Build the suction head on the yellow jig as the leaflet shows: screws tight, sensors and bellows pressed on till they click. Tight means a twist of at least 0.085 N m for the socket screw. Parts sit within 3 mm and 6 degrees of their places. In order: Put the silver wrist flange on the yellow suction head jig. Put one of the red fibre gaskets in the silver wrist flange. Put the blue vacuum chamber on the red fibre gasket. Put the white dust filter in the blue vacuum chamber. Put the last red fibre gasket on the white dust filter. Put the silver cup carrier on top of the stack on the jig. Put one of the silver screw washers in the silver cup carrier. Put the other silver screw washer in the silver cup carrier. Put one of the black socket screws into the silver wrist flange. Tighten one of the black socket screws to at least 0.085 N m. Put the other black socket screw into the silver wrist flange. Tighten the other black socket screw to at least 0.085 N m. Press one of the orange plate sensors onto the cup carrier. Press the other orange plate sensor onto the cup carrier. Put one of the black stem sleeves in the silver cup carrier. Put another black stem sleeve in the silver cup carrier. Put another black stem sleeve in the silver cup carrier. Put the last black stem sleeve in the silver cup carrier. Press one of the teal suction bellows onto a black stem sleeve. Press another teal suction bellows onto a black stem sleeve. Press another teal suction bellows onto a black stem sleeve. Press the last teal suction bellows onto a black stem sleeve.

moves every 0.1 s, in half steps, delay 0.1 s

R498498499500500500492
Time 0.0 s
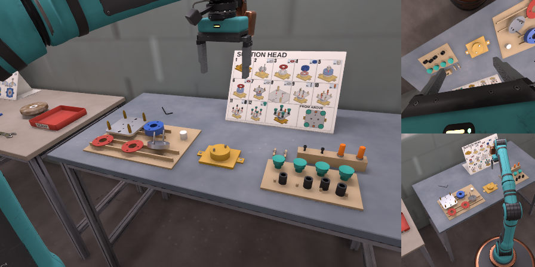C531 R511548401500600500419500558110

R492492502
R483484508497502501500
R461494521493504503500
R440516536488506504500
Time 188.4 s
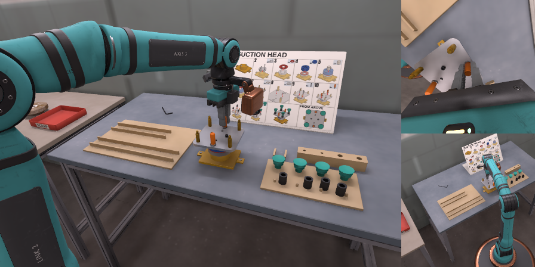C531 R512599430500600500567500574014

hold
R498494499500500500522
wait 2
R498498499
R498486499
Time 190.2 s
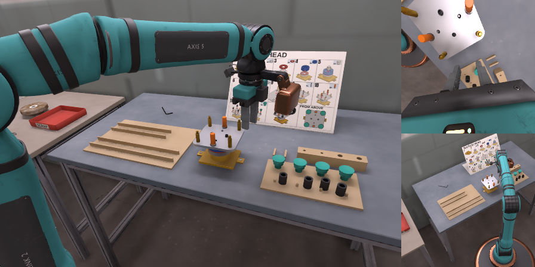C531 R531590404499600501564500577036

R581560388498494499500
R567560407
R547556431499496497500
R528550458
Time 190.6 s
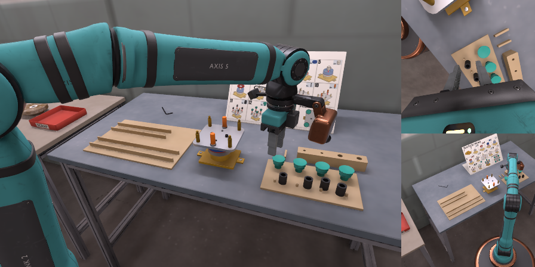C531 R545601385499600501561500579036

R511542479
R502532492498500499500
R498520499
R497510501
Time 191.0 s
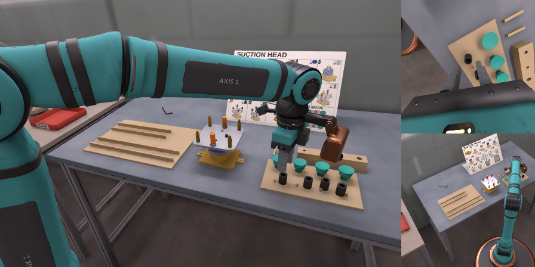C531 R549609380500600501560500580036

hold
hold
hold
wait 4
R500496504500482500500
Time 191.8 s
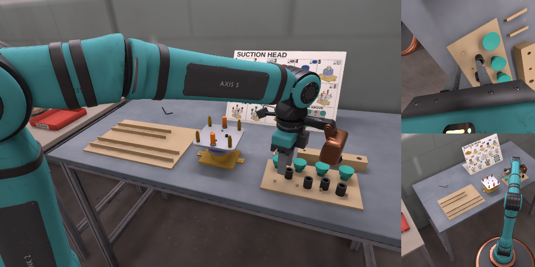C531 R549610380500600500560500580036

R505496508500458500500
R512498515500426500500
R517498518500404500500
R521498520500392500500
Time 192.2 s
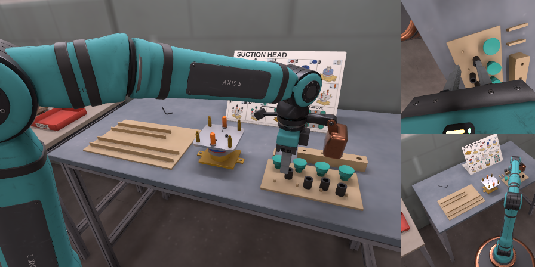C531 R550610381500600500536500593036

R519496519501394498500
R515496514501418498500
R508496510501444498500
R504498505500470500500
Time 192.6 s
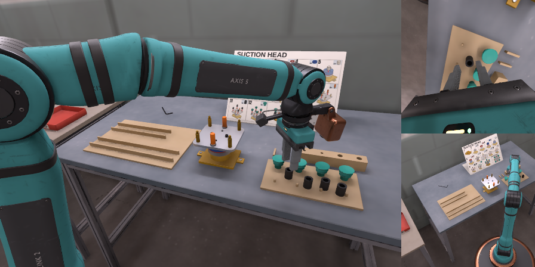C531 R554610384500600500480500598036

R501498503500484500500
hold
R497496501500496500500
hold
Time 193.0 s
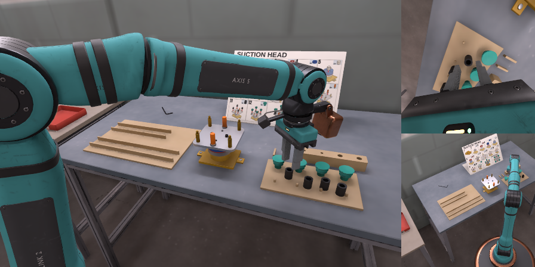C531 R554610385500600500470500595036

hold
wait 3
R498520499
R498540499
R500550500
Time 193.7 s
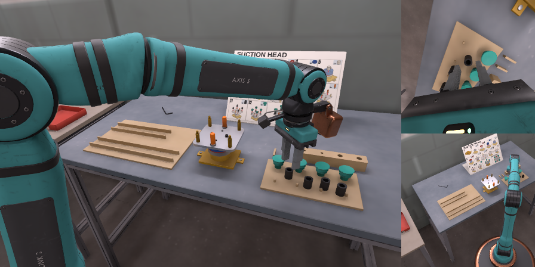C531 R554611385500600500469500595036

R499542502
R497524501
hold
hold
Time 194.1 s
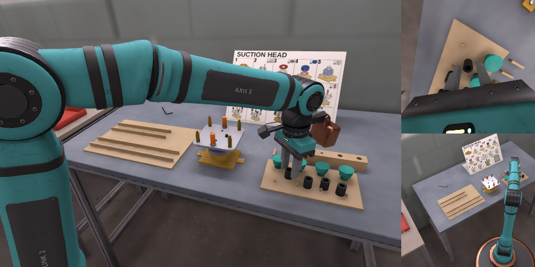C531 R554619385500600500469500595036

hold
R498498499500500500464
hold
hold
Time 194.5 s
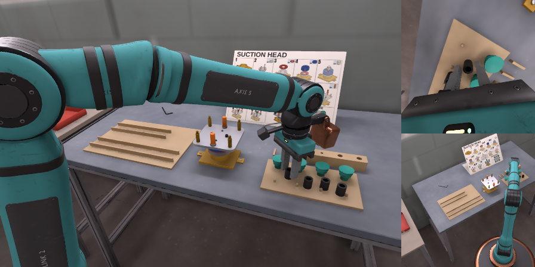C531 R554619385500600500469500595022

hold
R497494501
R497474501
R496452500
R490430505
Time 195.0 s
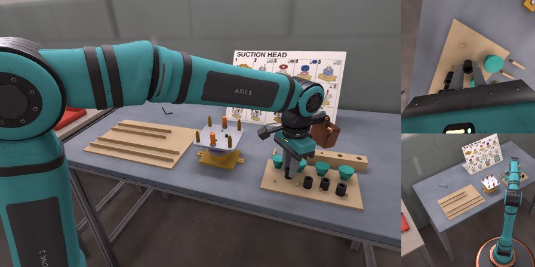C531 R554618385500600500469500595021

R479418515
R454412540
R429410562
R402414583
